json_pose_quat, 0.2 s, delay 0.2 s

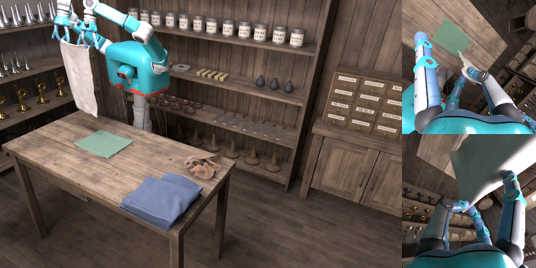R 462 -124 1367, 31 0 -95, 95 0 31, 0, tips 0 -10 121, 76 0 122, 0 3 124, -75 0 122. L 463 128 1369, 30 1 -95, 95 2 30, 1, tips 0 3 125, 85 0 118, 0 -11 124, -75 0 121. Base. Camera 1404 1549 1774, -71 -50 -50, -59 81 3
{"right": {"position": [0.462, -0.124, 1.367], "rotation": [0.113, 0.699, 0.697, 0.111], "gripper": 0.000, "thumb": [0.000, -0.010, 0.121], "index": [0.076, 0.000, 0.122], "middle": [0.000, 0.003, 0.124], "ring": [-0.075, 0.000, 0.122]}, "left": {"position": [0.463, 0.128, 1.369], "rotation": [0.107, 0.692, 0.705, 0.110], "gripper": 0.001, "thumb": [0.000, 0.003, 0.125], "index": [0.085, 0.000, 0.118], "middle": [0.000, -0.011, 0.124], "ring": [-0.075, 0.000, 0.121]}, "base": [0.000, 0.000, 0.000]}

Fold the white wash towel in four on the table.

{"right": {"position": [0.462, -0.125, 1.367], "thumb": [0.000, 0.012, 0.106], "middle": [0.000, -0.031, 0.090]}, "left": {"rotation": [0.107, 0.693, 0.705, 0.111], "gripper": 0.000, "thumb": [0.000, -0.026, 0.101], "index": [0.085, 0.000, 0.117], "middle": [0.000, 0.028, 0.091], "ring": [-0.075, 0.000, 0.122]}}
